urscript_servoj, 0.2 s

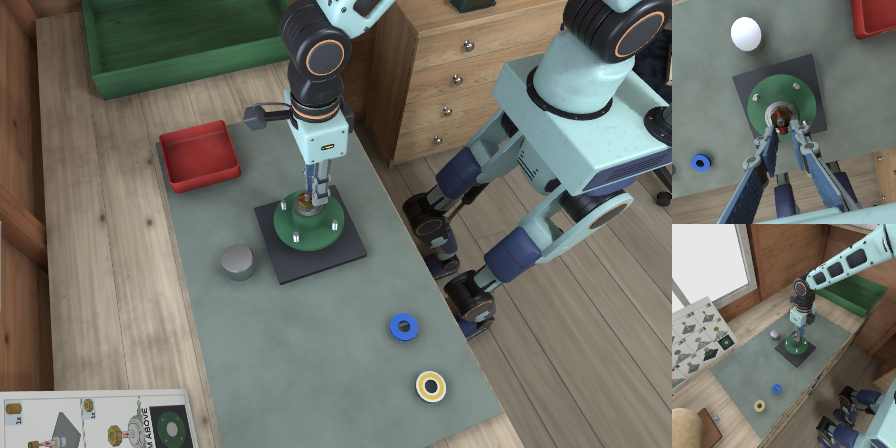R joints -1 30 0 105 0 45 1, 511 11 153, 0 0 -100, 0 -100 0, 20. Torso joints 364. Base. Camera 651 424 748, -21 -48 -85, -93 35 3
servoj([-0.0193, 0.5168, 0.0042, 1.8329, -0.0026, 0.7891, 0.0238])
rq_move(217)
set_torso([0.364])
set_base([0.000, 0.000, 0.0000])

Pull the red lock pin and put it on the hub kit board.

servoj([-0.0193, 0.5153, 0.0042, 1.8321, -0.0026, 0.7915, 0.0238])
rq_move(241)
